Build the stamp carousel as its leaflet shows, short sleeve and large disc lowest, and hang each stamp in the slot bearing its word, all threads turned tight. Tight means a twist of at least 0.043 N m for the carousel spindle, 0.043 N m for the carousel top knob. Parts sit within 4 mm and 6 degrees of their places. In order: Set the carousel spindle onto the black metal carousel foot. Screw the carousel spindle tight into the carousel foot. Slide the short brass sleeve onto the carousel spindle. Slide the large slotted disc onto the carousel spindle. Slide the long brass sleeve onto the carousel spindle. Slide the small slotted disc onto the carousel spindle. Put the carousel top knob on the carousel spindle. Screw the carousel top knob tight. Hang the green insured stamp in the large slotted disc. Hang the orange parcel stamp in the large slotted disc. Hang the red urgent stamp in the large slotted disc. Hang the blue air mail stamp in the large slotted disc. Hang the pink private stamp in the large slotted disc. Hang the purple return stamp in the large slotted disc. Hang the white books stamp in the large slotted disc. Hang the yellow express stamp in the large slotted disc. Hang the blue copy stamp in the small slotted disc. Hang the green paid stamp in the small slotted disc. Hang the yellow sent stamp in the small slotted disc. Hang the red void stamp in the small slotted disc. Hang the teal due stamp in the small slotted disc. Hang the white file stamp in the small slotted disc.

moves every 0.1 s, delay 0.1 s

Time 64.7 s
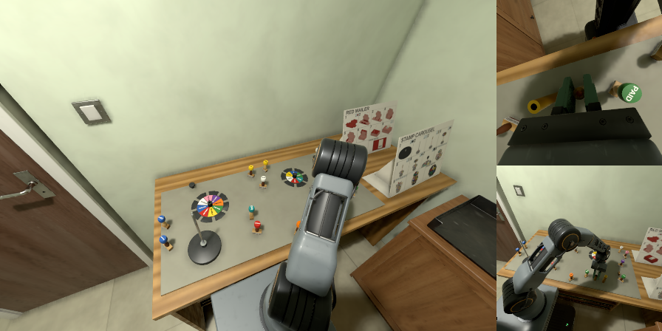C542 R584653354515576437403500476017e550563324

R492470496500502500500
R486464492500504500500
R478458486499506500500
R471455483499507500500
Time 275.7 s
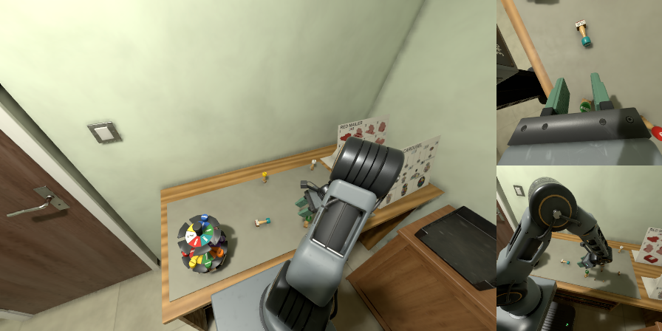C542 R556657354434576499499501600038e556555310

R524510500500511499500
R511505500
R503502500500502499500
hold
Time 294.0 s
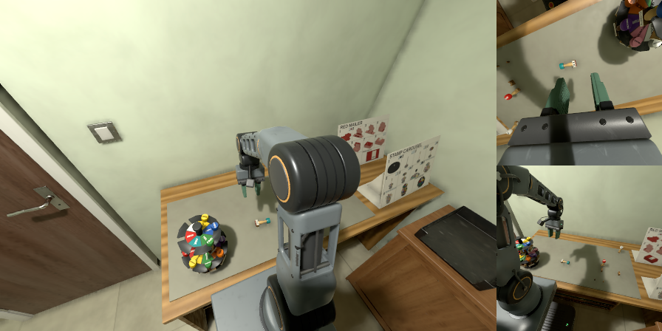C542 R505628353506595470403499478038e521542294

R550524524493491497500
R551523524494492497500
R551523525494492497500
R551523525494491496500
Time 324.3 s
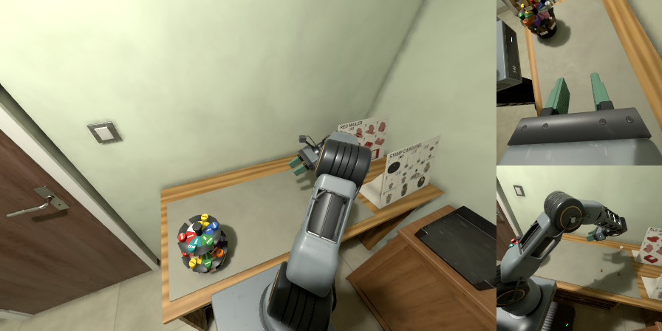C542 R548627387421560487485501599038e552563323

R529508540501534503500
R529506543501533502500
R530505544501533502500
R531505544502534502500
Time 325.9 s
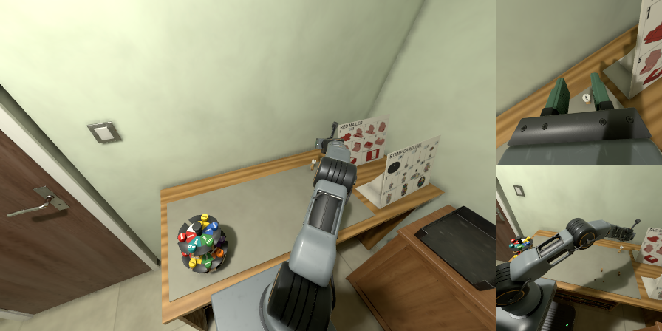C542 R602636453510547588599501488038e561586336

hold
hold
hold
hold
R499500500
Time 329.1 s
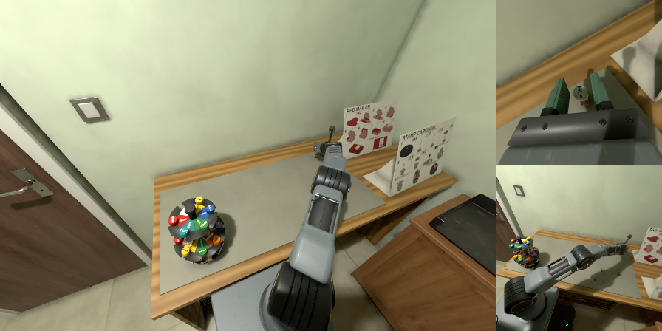C542 R602645456503547588600500496038e563598339

R500501500
hold
R500500500500500500462
R500500500
hold
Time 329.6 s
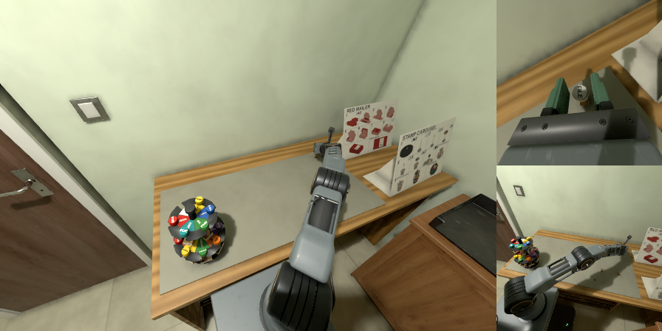C542 R601646457503547588600500497038e563600340

hold
hold
hold
hold
hold
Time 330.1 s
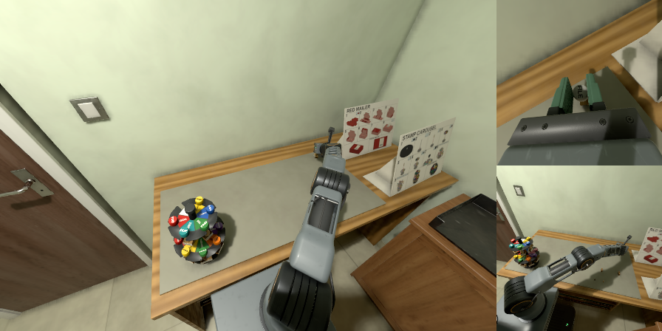C542 R601646457503547588600500497025e563600340

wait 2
R500496500
R498491498500499500500
R490485494501496500500
R480481490501491500500
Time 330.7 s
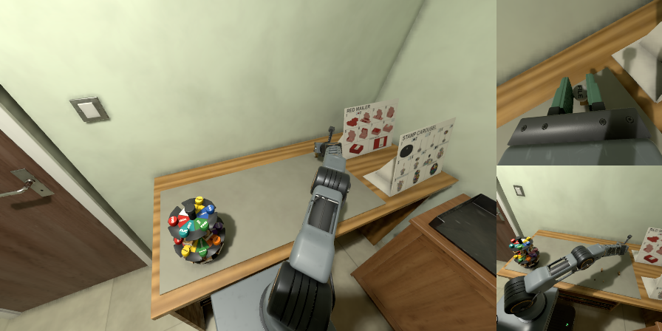C542 R601644456502547588600500497024e563598339

R466479483501485500500
R455479478501480501500
R448479475501476501500
R445480473501475501500
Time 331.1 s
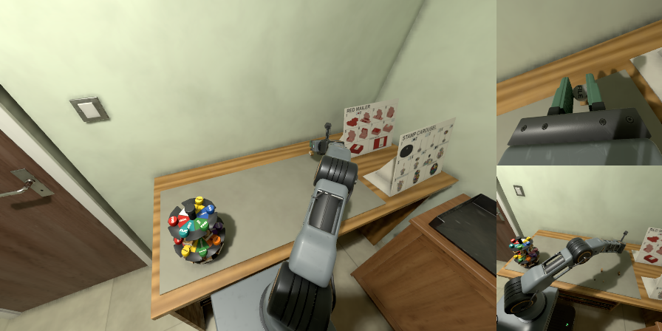C542 R588635449484545588598500518024e560582335

R444480473502475501500
R443480472502474501500
R445481471501474501500
R445481471500475501500
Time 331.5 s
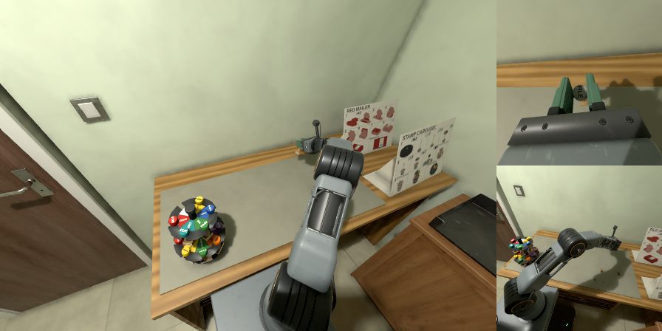C542 R563626437453542577585500552024e555570329

R445481470500476500500
R446482469500476500500
R447483468499476500500
R447483468499476500500
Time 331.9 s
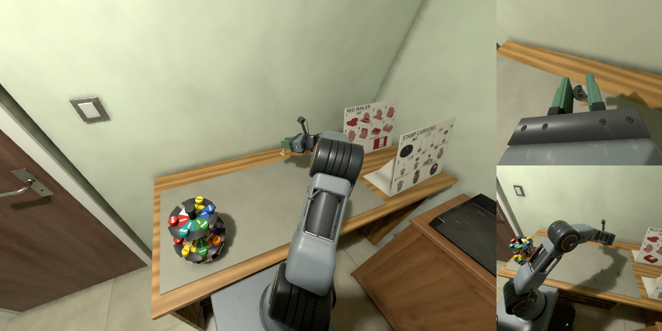C542 R540618424428542556561499579024e548562324

R447483468499477499500
R448483467499477499500
R448483467499476499500
R449483468499476499500
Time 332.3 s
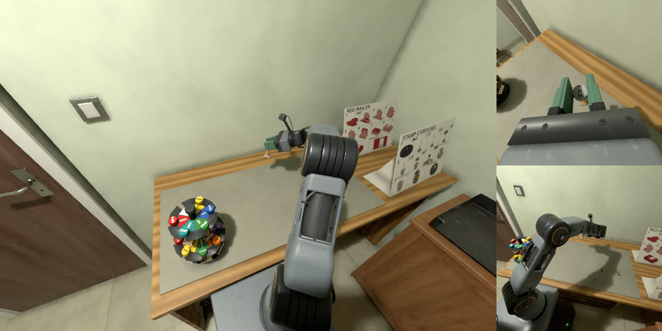C542 R517610410414543528531500595024e540556320

R449482468499477499500
R449482467500477499500
R450483467500477499500
R451485466499477499500
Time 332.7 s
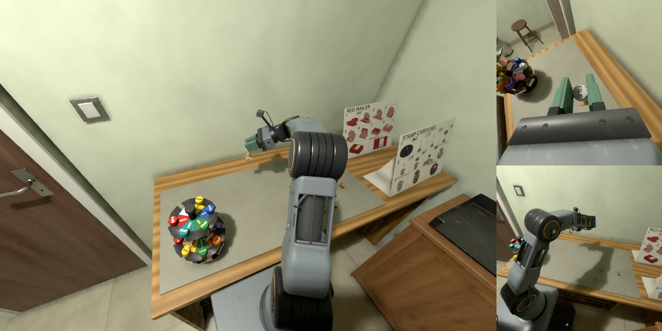C542 R494602395410544497496500600024e532553317

R454490463499479499500
R457495460500481500500
R460502456500482500500
R463508453500483499500
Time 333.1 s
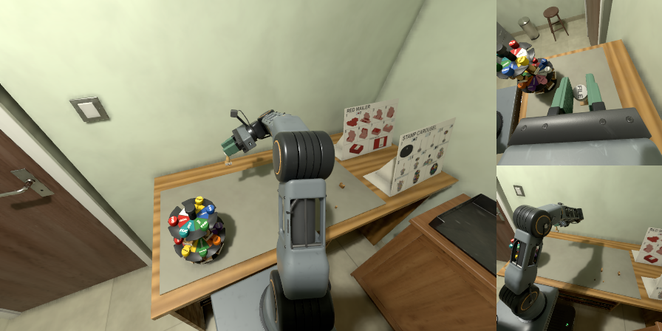C542 R474598379416545469465500594024e524550313

R464510452500484499500
R464511451500484499500
R464512451500484499500
R465511452500485499500
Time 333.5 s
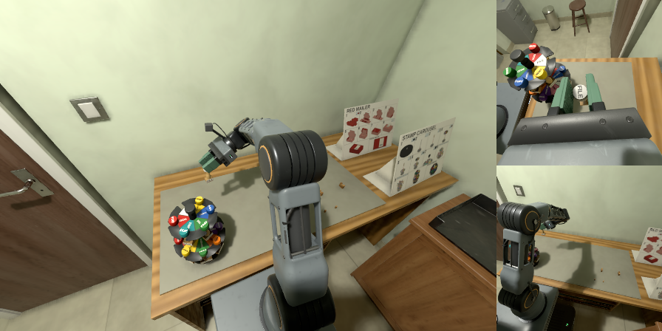C542 R458601358427545449443500582024e517547307

R467510454500485499500
R470509458501486499500
R477507469501490499500
R485505480500494500500
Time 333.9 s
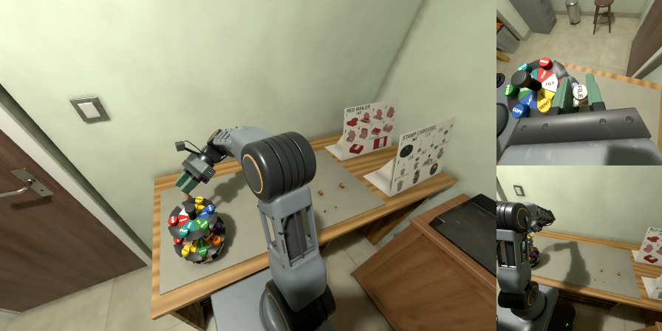C542 R443606337440547435426500567024e511546302

R493503491500497500500
R498501497
hold
hold
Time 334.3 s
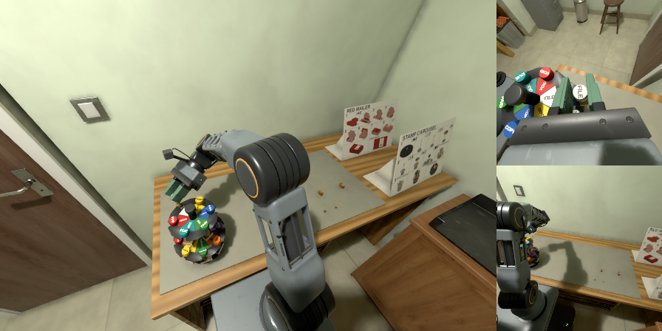C542 R439607332444547431422500563024e509546301

R503500497
R507500492
R511500489
R512500489
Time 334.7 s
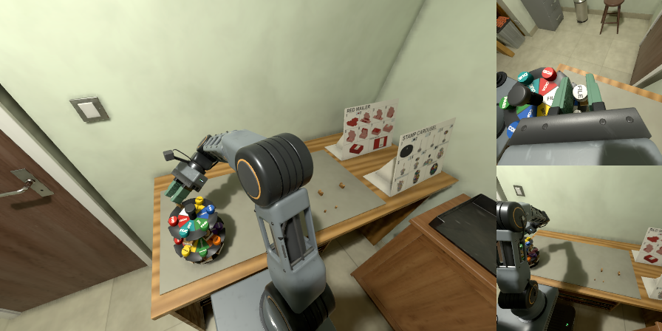C542 R441607330444547432422500563024e510546300

R512501490
R510502492
R506504496
R502504499499500500514
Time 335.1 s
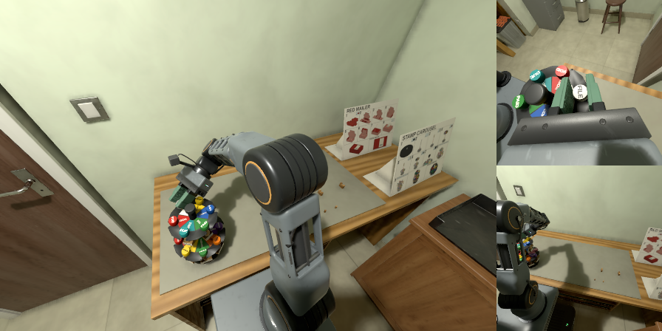C542 R446608325444547432423500563024e513543296

R500503500
hold
hold
hold
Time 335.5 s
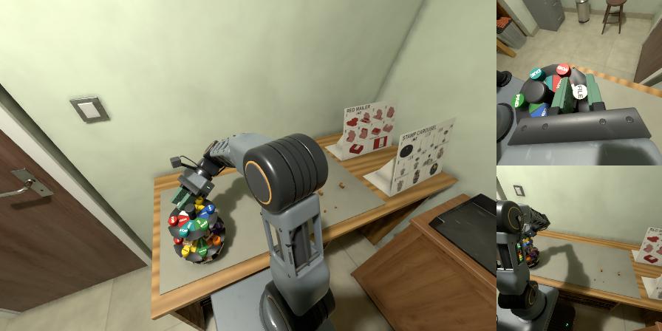C542 R446609325444546431423500563024e513544296

hold
hold
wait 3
R501500500
hold
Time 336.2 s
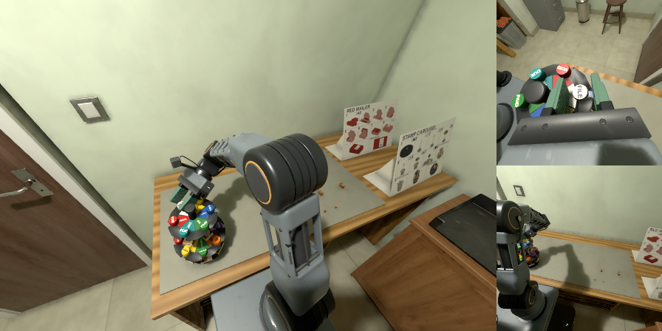C542 R446609325444546431423500563038e513544296

hold
hold
R503498503
R506495506501500500500
R508493510
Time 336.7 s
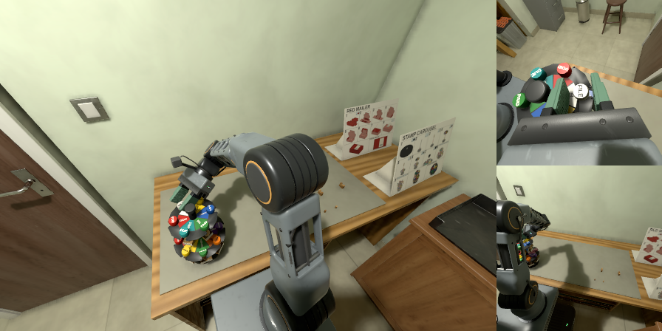C542 R447609326444546431422500563038e513544296

R509492512
R511491513
R513490514500500500540
R517485521500500500540
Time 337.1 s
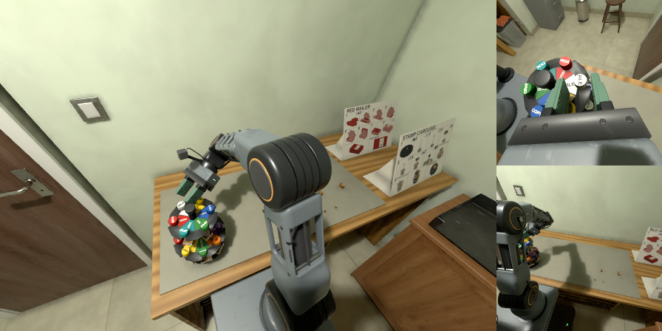C542 R451605331444547432423500563038e515544297

R523481529500500500540
R527478533500500500540
R527478532500500500540
R522483525499499500538
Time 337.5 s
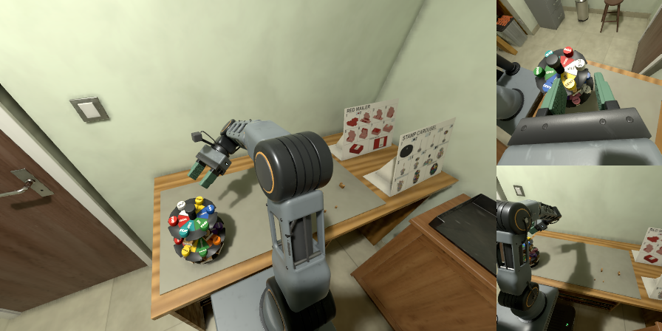C542 R461597342444547432423500563052e517545301

R514488517
R506494509500500500500
hold
hold
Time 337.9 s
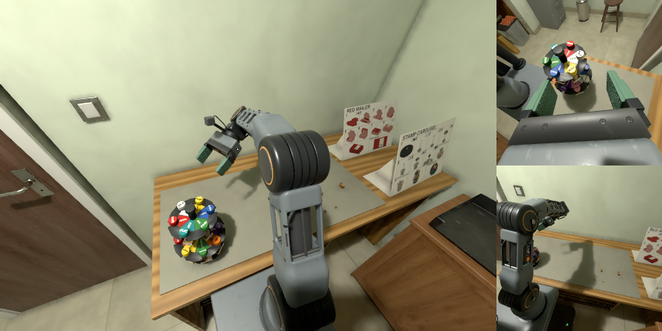C542 R468591351444547431422500563088e518547306

hold
hold
hold
hold
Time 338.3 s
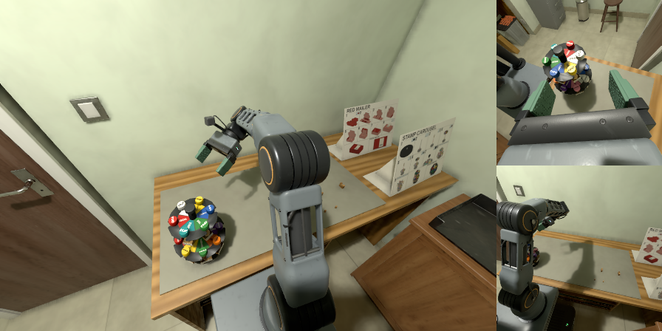C542 R467591351444547431422500563090e518547306

hold
hold
hold
hold
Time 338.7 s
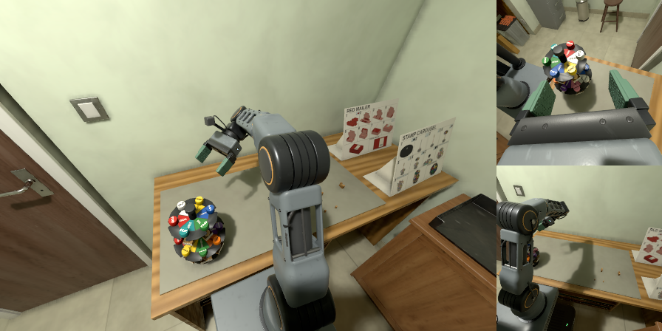C542 R467591351444547431422500563090e518547306

done
